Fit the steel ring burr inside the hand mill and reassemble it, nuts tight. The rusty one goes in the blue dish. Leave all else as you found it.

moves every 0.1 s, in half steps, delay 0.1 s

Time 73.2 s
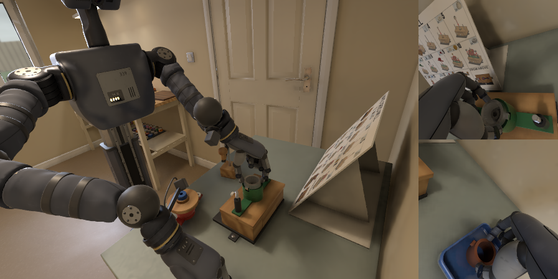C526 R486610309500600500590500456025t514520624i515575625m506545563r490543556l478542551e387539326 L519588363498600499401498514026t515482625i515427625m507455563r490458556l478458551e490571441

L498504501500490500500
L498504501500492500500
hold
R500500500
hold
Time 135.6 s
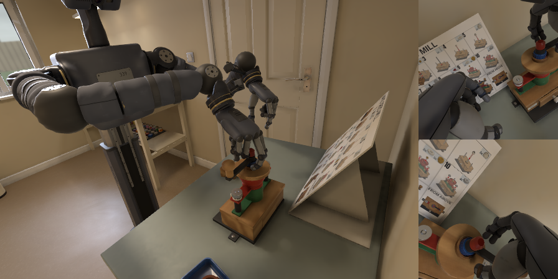C526 R514570358493600495570501429044t515517625i524577625m507576625r490540562l478539556e425521345 L534567407480597483434500575026t515481624i515425625m506456574r490460566l478461559e513557505

hold
R500486500r500500502
R500462500r500500502l501500502
R498440501r500500502
R492434503r500500502
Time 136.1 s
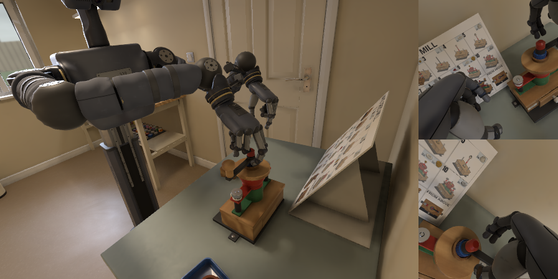C526 R514563358494600495570501429044t515517625i524577625m507576625r490540565l479539559e425517345 L534567407480597483434500575026t515481624i515425625m506456574r490460566l478461559e513557505

R468442507
R430460513
R394472518
R375476521e430500445
R382480521e437504455 L497498499
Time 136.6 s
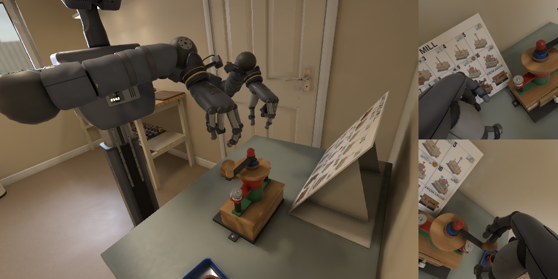C526 R498553361494600494570500429044t515517625i524577625m507576625r490540566l479539560e417512338 L534567407480596483434500575026t515481624i515425625m506456574r490460566l478461559e513557505

R404486518e450500468
R437492513e469496482
R471498507e484498491
Re496500498
hold
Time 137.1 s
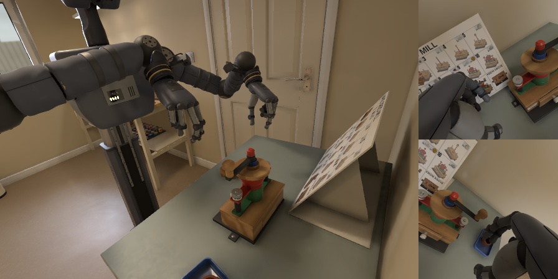C526 R480550364494600495570501429044t515517625i524577625m507576625r490540566l479539560e406512330 L534567407480597483434500575026t515481624i515425625m506456574r490460566l478461559e513557505

hold
hold
hold
hold
R500500500
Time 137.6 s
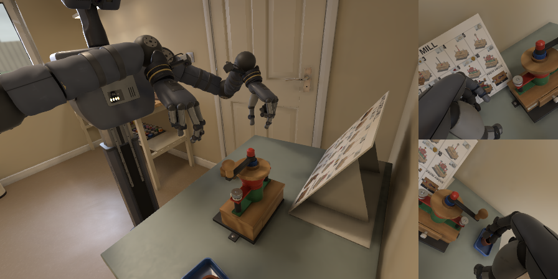C526 R480550364494600495570501429044t515517625i524577625m507576625r490540566l479539560e406512330 L533567407480597483434500575026t515481624i515425625m506456574r490460566l478461559e513557505

hold
hold
hold
hold
hold
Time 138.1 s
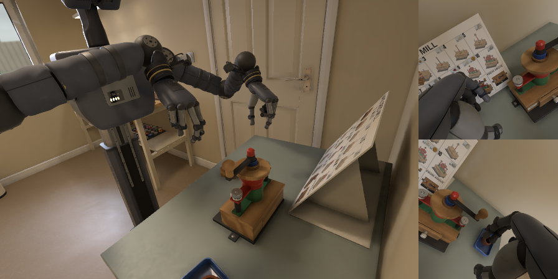C526 R480550364493600495570501429044t515517625i524577625m507576625r490540566l479539560e406512330 L534567407480597483434500575026t515481624i515425625m506456574r490460566l478461559e513557505

done
